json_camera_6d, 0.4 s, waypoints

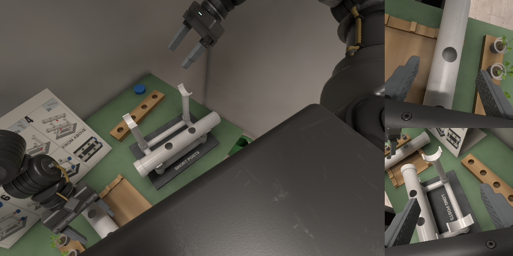R -36 -202 476, -65 64 41, -45 -76 47, 78. L -263 267 477, 39 79 48, -63 61 -48, 74. Base. Head -33 59. Camera 663, 0 -52 -85
{"right": {"position": [-0.036, -0.202, 0.476], "rotation": [-0.611, -0.126, -0.782, -0.448, -0.759, 0.472], "gripper": 0.078}, "left": {"position": [-0.263, 0.267, 0.477], "rotation": [0.670, 0.116, -0.734, -0.632, 0.608, -0.481], "gripper": 0.074}, "base": [0.000, 0.000, 0.000], "head": [-0.571, 1.023]}

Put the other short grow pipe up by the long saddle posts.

{"right": {"position": [-0.036, -0.202, 0.476], "rotation": [-0.611, -0.126, -0.782, -0.448, -0.759, 0.472], "gripper": 0.078}, "left": {"position": [-0.260, 0.314, 0.533], "rotation": [0.670, 0.124, -0.732, -0.638, 0.599, -0.484], "gripper": 0.074}, "base": [0.000, 0.000, 0.000], "head": [-0.571, 1.024]}
